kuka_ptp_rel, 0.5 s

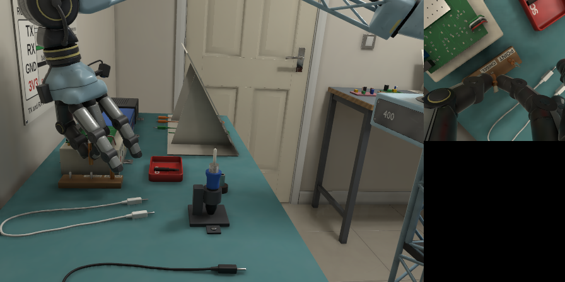R joints 33 65 56 75 126 -80 68, 821 -80 930, -19 -9 -98, -75 66 8, 2, tips 0 -14 175, 30 96 176, 0 12 177, -30 102 173. Torso joints 521. Camera 717 628 1186, -19 -93 -31, -98 18 6

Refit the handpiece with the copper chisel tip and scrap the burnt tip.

PTP_REL {A1 1.06, A2 -2.36, A3 2.18, A4 3.88, A5 -2.18, A6 -0.34, A7 -9.74}
GRIP(0.0)
SET_ring({ring_x 0.0, ring_y -1.5, ring_z 0.8})
